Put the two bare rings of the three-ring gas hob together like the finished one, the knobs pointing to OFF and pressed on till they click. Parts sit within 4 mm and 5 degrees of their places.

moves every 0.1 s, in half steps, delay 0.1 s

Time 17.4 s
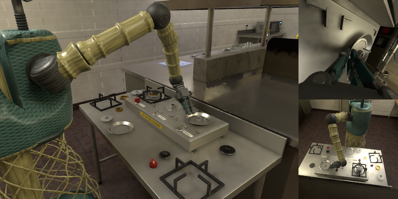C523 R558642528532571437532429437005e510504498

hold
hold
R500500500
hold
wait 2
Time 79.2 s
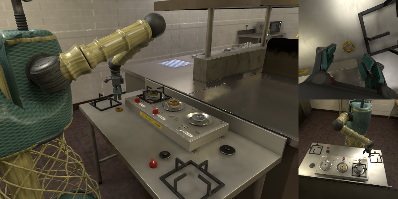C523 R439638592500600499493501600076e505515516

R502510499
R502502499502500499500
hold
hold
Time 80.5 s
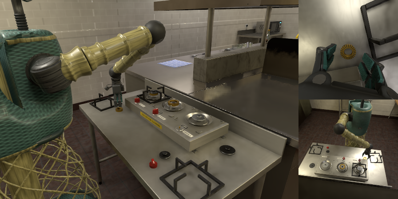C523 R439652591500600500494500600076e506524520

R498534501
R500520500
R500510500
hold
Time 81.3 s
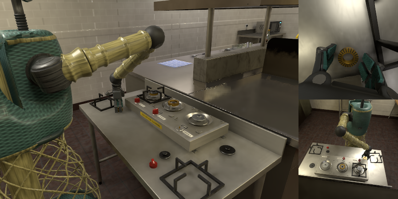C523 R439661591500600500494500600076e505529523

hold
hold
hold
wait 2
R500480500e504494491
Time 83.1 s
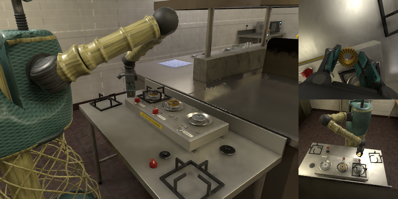C523 R468626573499600500501500600051e517509483

R608500431499508498500e519512389
R608500431499508498500e514514392
R607500432499506498500e509514397
R605498433499506498500e506518399
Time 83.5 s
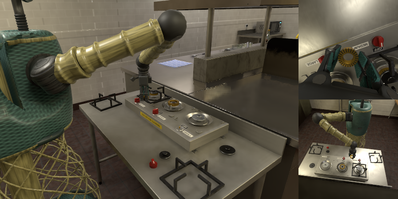C523 R491626558500600501507499600051e521512458

R607498432499508498500e502520403
R608500431497508499500e498522410
R608498434500506500500e495522416
R607498432499506498500e492522420
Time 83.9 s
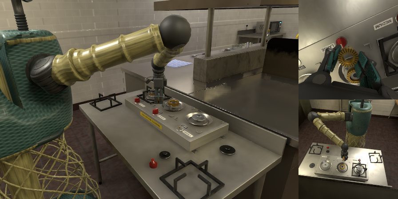C523 R514626543499600500512500599051e522517437

R607498432499506498500e492522427
R607500432499506498500e491524434
R608498434499506498500e491522441
R604498436499506498500e490522448
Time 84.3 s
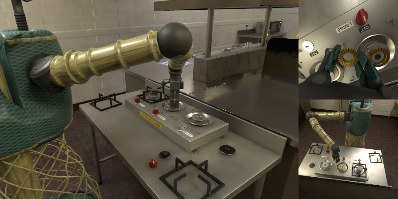C523 R537626528499600500516500599051e520522420

R601496438499504498500e491518459
R590498444e493516467
R579500452499502498500e495516475
R561506462e498510488
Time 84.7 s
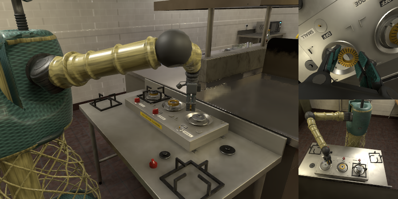C523 R558626515499600500518500598051e518526410

R546510472499502498500e499508494
R528512485
R512512493
R504506498
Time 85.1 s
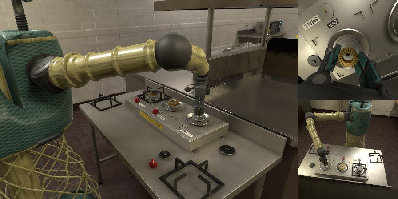C523 R566629510500600500520500598051e518529408

hold
hold
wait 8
R496508502
R497516504501500497500
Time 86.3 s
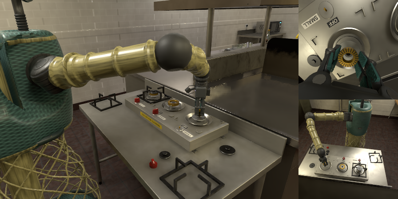C523 R567629509500600500520500598051e518529408

R499520503
R498518501
R497514499
R498510501
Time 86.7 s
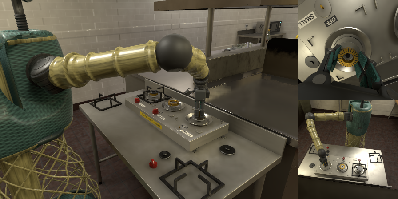C523 R567634510501600500520500598051e519530409

R500508500
R500504500
hold
hold
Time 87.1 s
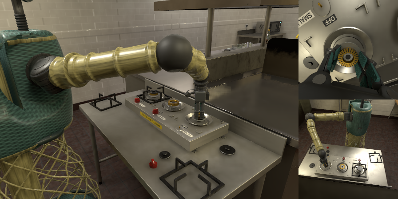C523 R567635510501600500520499598051e519530410

R498502501500500500518
hold
hold
hold
hold
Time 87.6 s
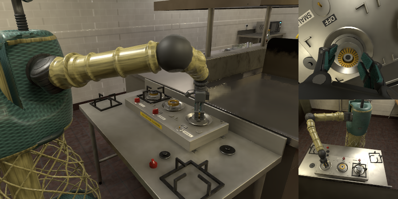C523 R567636510501600500520500598070e519530410

hold
R498486501
R498464501
R498452501e494490489
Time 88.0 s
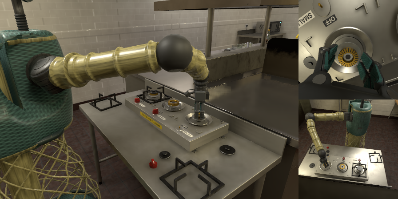C523 R567634510501600500520499598070e519530409

R498454501e494492489
R497468499e496494493
Re498498496
hold
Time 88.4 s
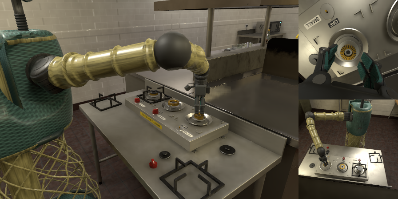C523 R566626510501600500520499598070e517528407

hold
hold
B499500496
B495500484
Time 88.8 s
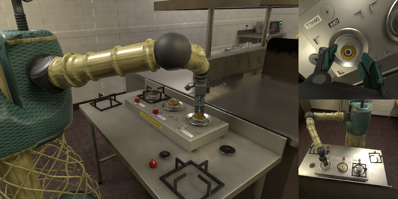C523 R566626510501600500520499598070e517528407

B489500468
R498496492 B485501452
B481501440
R498496496 B479501434
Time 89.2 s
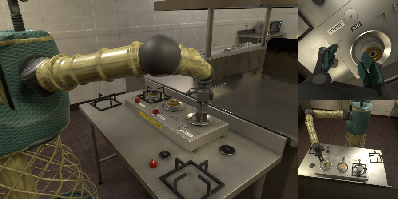C523 R564626482501600500530500595070e507528390

B478501432
R496498502 B479501434
B481501441
B484501453
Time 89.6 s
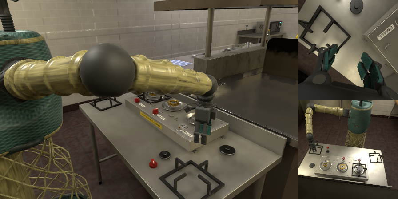C523 R552626434501600500548499588070e478528355

B489500469
R502500508 B495500486
R504500511
hold
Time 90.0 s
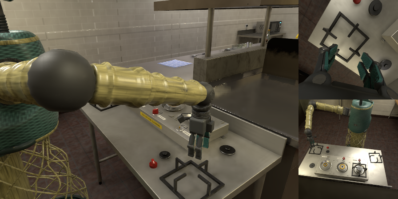C523 R545626416501600501555499583070e461528340

hold
hold
hold
hold
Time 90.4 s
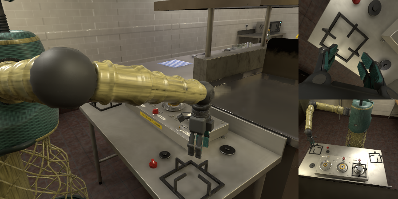C523 R545625417501600500555499583070e461528340

hold
hold
hold
R488508516
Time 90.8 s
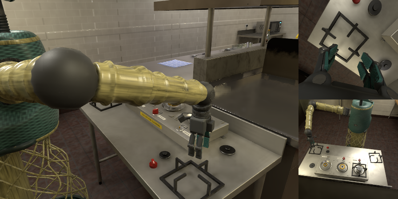C523 R545626417501600500555499583070e461528340

R474518532500500500494
R456530554
R443538570500500500492e519498522
R432546583e526500531
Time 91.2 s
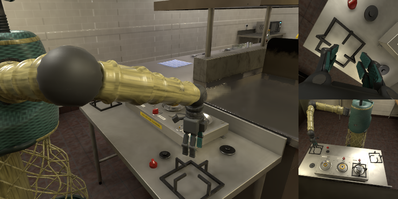C523 R539631425501600500555500584060e463527342

R428552590501500502495e533502539
R428556590e537500546
R430554589501500502497e540502551
R436552579e539508550
